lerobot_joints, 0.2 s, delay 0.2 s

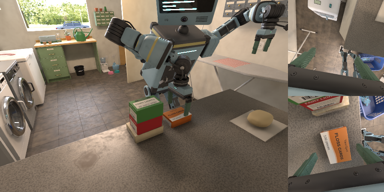R joints -20 133 37 114 112 -66 138, 453 -294 983, 0 -1 -100, -100 0 0, 110. L joints 3 127 41 106 -54 92 -143, 422 345 1168, 0 0 -100, 0 -100 0, 110. Torso joints 423. Camera 915 -710 1376, -78 40 -48, 47 88 -2
{"right_j1.pos": -19.5, "right_j2.pos": 132.7, "right_j3.pos": 37.0, "right_j4.pos": 114.3, "right_j5.pos": 111.7, "right_j6.pos": -65.7, "right_j7.pos": 138.1, "right_grip.pos": 100, "left_j1.pos": 2.9, "left_j2.pos": 126.7, "left_j3.pos": 40.7, "left_j4.pos": 105.9, "left_j5.pos": -54.0, "left_j6.pos": 92.3, "left_j7.pos": -143.5, "left_grip.pos": 100, "t1.pos": 422.9}

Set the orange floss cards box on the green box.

{"right_j1.pos": -21.4, "right_j2.pos": 132.6, "right_j3.pos": 38.1, "right_j4.pos": 114.6, "right_j5.pos": 110.4, "right_j6.pos": -65.1, "right_j7.pos": 139.4, "right_grip.pos": 100, "left_j1.pos": 2.8, "left_j2.pos": 126.7, "left_j3.pos": 40.7, "left_j4.pos": 105.9, "left_j5.pos": -54.0, "left_j6.pos": 92.3, "left_j7.pos": -143.5, "left_grip.pos": 100, "t1.pos": 423.0}
